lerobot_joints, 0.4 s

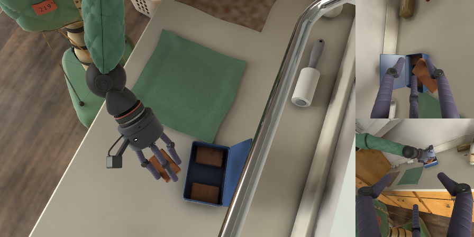R joints 35 19 20 96 62 77 32, 515 -247 296, 36 92 -18, 93 -34 10, 102. L joints -7 44 36 57 74 -32 74, 796 127 135, 75 21 -63, -11 -90 -43, 53. Torso joints 328. Camera 916 115 802, -32 11 -94, 36 93 -2
{"right_j1.pos": 34.8, "right_j2.pos": 19.0, "right_j3.pos": 19.7, "right_j4.pos": 95.7, "right_j5.pos": 61.7, "right_j6.pos": 77.1, "right_j7.pos": 31.8, "right_grip.pos": 100, "left_j1.pos": -7.4, "left_j2.pos": 44.2, "left_j3.pos": 36.1, "left_j4.pos": 56.7, "left_j5.pos": 73.7, "left_j6.pos": -32.0, "left_j7.pos": 73.8, "left_grip.pos": 52, "t1.pos": 327.6}

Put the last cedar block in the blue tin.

{"right_j1.pos": 34.8, "right_j2.pos": 19.0, "right_j3.pos": 19.7, "right_j4.pos": 95.7, "right_j5.pos": 61.7, "right_j6.pos": 77.2, "right_j7.pos": 31.8, "right_grip.pos": 100, "left_j1.pos": -6.9, "left_j2.pos": 55.1, "left_j3.pos": 30.1, "left_j4.pos": 47.2, "left_j5.pos": 83.1, "left_j6.pos": -45.6, "left_j7.pos": 75.8, "left_grip.pos": 37, "t1.pos": 327.6}
